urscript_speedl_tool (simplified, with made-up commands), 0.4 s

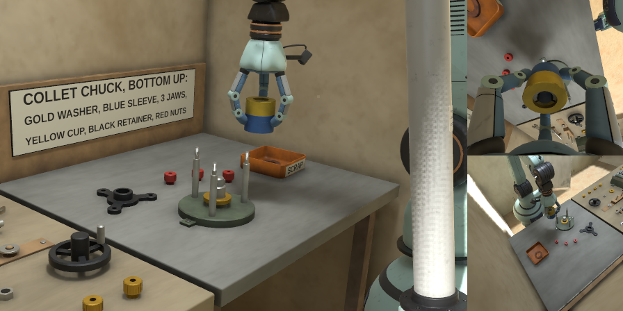R 66 255 1119, 0 100 0, -13 0 -99, 51, tips 0 -33 146, 30 17 146, -29 17 146. Base. Camera 434, 2 29 96, 100 -6 0

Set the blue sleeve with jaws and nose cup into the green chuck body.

speedl(in_tool([-0.135, 0.157, 0.027, 0.00, 0.00, 0.02]), a=5)
rq_move(190)
set_thumb([0.000, 0.000, 0.000])
set_index([-0.002, 0.002, 0.001])
set_middle([0.000, 0.000, 0.000])
set_base([0.000, 0.000, 0.000])
